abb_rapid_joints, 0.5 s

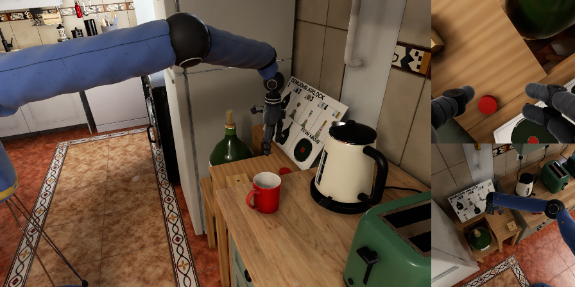R joints 101 31 -128 56 -67 25 95, 984 -455 106, 0 1 -100, 93 38 1, 67, tips 0 -52 177, 15 38 166, -15 37 165. Torso joints 719. Base. Camera 143 -1080 716, 57 65 -50, 73 -68 -6
MoveAbsJ [100.8,31.3,-127.9,56.0,-66.8,25.3,94.6], vmax, fine, tool0;
g_MoveTo 66.8;
Set_thumb [0.0,-52.1,176.6];
Set_index [15.2,37.7,166.3];
Set_middle [-15.2,36.6,164.9];
Set_torso [718.7];
Set_base [0.0,0.0,0.0];

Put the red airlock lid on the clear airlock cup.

MoveAbsJ [94.5,33.7,-124.7,47.8,-66.8,23.5,78.8], vmax, fine, tool0;
g_MoveTo 46.0;
Set_thumb [0.0,-36.8,169.2];
Set_index [15.2,30.8,160.0];
Set_middle [-15.2,30.6,160.4];
Set_torso [719.6];
Set_base [-0.1,-0.1,0.0];
